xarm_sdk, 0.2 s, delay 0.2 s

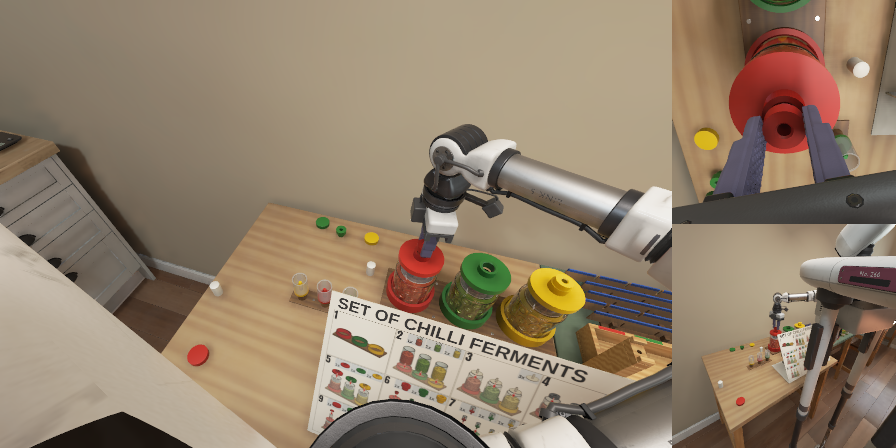R 665 79 202, 1 0 -100, -92 -40 -1, 30. Base. Camera 239 41 670, 59 35 -73, 51 -86 0
arm.set_servo_cartesian([664.8, 78.6, 202.5, -179.7, -0.3, -66.3])
arm.set_gripper_position(228)
base.move(0.0, 0.0, 0.0)

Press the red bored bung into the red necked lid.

arm.set_servo_cartesian([664.6, 78.7, 181.6, -179.8, -0.3, -66.2])
arm.set_gripper_position(3)
base.move(-0.2, -0.1, 0.0)
